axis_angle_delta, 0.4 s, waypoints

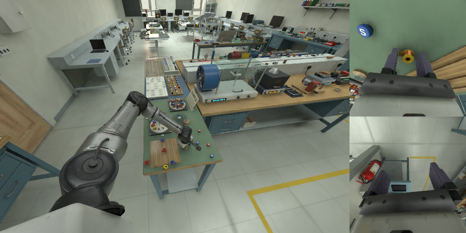R 363 -514 479, 0 0 -100, 0 100 0, 94. L 422 465 19, 14 9 -99, -93 -33 -16, 44. Base. Head 69 45. Camera 189 76 751, 25 67 -70, 93 -36 0

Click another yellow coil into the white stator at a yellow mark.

right position: 0.0 0.0 0.0
left gripper: 0.4
base: 0.0 0.0 0.0
